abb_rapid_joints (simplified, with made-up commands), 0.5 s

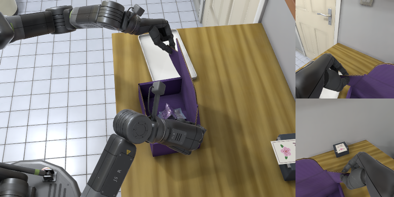R joints 74 21 -52 94 28 -76 101, 665 -28 185, 36 61 -71, 86 -51 0, 0, tips 16 41 122, 17 53 124, 7 45 63, -10 43 56, -22 42 51. L joints 57 46 -31 112 29 -83 101, 619 265 187, 55 -45 -70, -64 -77 -1, 0, tips 14 -38 123, 17 -49 125, 6 -45 63, -10 -43 56, -22 -42 51. Torso joints 187. Base. Camera 521 -550 1013, 2 60 -80, 100 -3 0
T_ROB_R: MoveAbsJ [74.1,21.2,-52.1,94.3,27.6,-76.2,100.7], v10, fine, tool0;
T_ROB_R: g_MoveTo 0.0;
T_ROB_R: Set_thumb [15.8,40.8,122.4];
T_ROB_R: Set_index [16.9,52.7,123.6];
T_ROB_R: Set_middle [6.7,45.0,62.9];
T_ROB_R: Set_ring [-10.4,43.1,56.0];
T_ROB_R: Set_little [-22.0,42.2,51.1];
T_ROB_L: MoveAbsJ [57.1,45.6,-30.5,112.3,28.6,-83.2,101.1], v10, fine, tool0;
T_ROB_L: g_MoveTo 0.0;
T_ROB_L: Set_thumb [14.4,-37.9,123.1];
T_ROB_L: Set_index [17.2,-49.0,124.7];
T_ROB_L: Set_middle [6.2,-44.9,62.5];
T_ROB_L: Set_ring [-10.1,-43.3,55.7];
T_ROB_L: Set_little [-21.8,-41.8,50.7];
Set_torso [187.5];
Set_base [0.0,0.0,0.0];

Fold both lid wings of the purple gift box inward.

T_ROB_R: MoveAbsJ [73.8,22.3,-51.4,93.0,31.0,-72.6,96.3], v20, fine, tool0;
T_ROB_R: Set_thumb [22.5,61.2,113.2];
T_ROB_R: Set_index [21.4,32.4,113.0];
T_ROB_R: Set_middle [6.6,45.1,63.4];
T_ROB_R: Set_ring [-10.5,43.4,55.8];
T_ROB_R: Set_little [-21.2,41.3,50.7];
T_ROB_L: MoveAbsJ [56.3,45.4,-30.7,115.2,27.0,-86.8,103.8], v30, fine, tool0;
T_ROB_L: g_MoveTo 0.4;
T_ROB_L: Set_thumb [24.9,-61.5,112.8];
T_ROB_L: Set_index [21.8,-25.3,111.6];
T_ROB_L: Set_middle [6.2,-44.9,62.4];
T_ROB_L: Set_ring [-10.2,-43.6,55.4];
T_ROB_L: Set_little [-21.1,-41.0,51.5];
Set_base [0.1,0.0,0.0];
